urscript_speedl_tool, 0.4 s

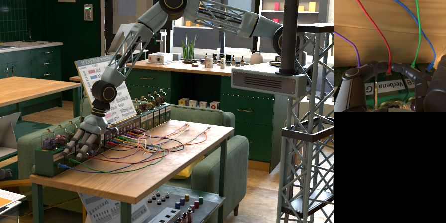R -318 648 2010, -25 96 -12, -35 -21 -91, 4, tips 0 -16 159, 30 126 155, 0 11 160, -30 125 156. Base. Camera 1569, 0 22 98, 100 -2 0

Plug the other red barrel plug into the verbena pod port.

speedl(in_tool([-0.013, -0.002, 0.003, 0.00, 0.00, -0.03]), a=5)
rq_move(255)
set_thumb([0.000, 0.000, 0.000])
set_index([0.000, 0.000, 0.000])
set_middle([0.000, 0.000, 0.000])
set_ring([0.000, 0.000, 0.000])
set_base([0.000, 0.000, 0.000])
